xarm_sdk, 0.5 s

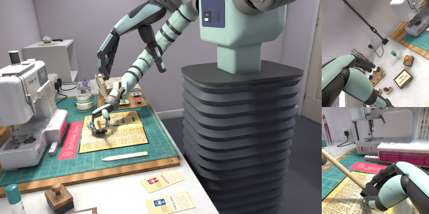R 503 -35 29, 0 77 -64, 100 0 0, 21, tips 12 20 104, 18 53 105, 3 54 105. L 402 391 329, 0 0 -100, -100 0 0, 81, tips 13 10 103, 18 -89 104, 3 -89 105. Base. Camera 446 818 416, -19 -92 -35, -97 22 -4
right.set_servo_cartesian([503.0, -35.4, 29.2, 179.9, -50.2, 90.1])
right.set_gripper_position(219)
right.move_thumb(12.3, 20.0, 104.3)
right.move_index(18.1, 53.0, 105.3)
right.move_middle(2.9, 53.6, 104.6)
left.set_servo_cartesian([401.7, 391.0, 329.4, 179.8, -0.1, -90.0])
left.set_gripper_position(850)
left.move_thumb(12.7, 10.3, 103.3)
left.move_index(17.8, -89.0, 104.3)
left.move_middle(3.4, -89.5, 105.3)
base.move(0.0, 0.0, 0.0)

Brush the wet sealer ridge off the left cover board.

right.set_servo_cartesian([504.3, 11.1, 41.0, 180.0, -50.1, 90.0])
right.set_gripper_position(63)
right.move_thumb(16.3, 38.9, 99.3)
right.move_index(17.2, 39.4, 100.4)
right.move_middle(3.2, 48.2, 102.7)
left.set_servo_cartesian([401.9, 391.7, 329.1, 179.8, -0.1, -90.0])
base.move(0.2, 0.2, 0.0)
